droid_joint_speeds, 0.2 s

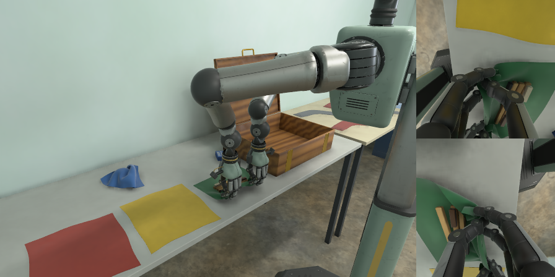R joints 78 -5 -119 90 -62 -12 20, 370 72 45, -1 1 -100, -97 25 1, 0, tips 0 -3 145, 23 -12 140, 0 14 148, -23 -4 143. L joints 81 40 -123 108 -55 -17 -41, 412 218 43, -1 0 -100, 97 -25 -1, 0, tips 0 0 142, 23 7 140, 0 -14 150, -23 4 145. Torso joints 840. Base. Camera -56 1012 684, 53 -74 -41, -81 -59 2

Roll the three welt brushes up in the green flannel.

[-0.07, -0.06, -0.03, -0.05, 0.02, -0.05, 0.02, 1.00, 0.000, 0.000, 0.000, 0.000, 0.000, 0.000, 0.000, 0.000, 0.000, 0.000, 0.000, 0.000, -0.06, 0.07, -0.04, 0.03, 0.07, -0.08, -0.06, 1.00, 0.000, 0.000, 0.000, 0.000, 0.000, 0.000, 0.000, 0.000, 0.000, 0.000, 0.000, 0.000, 0.000, 0.000, 0.000, 0.00]
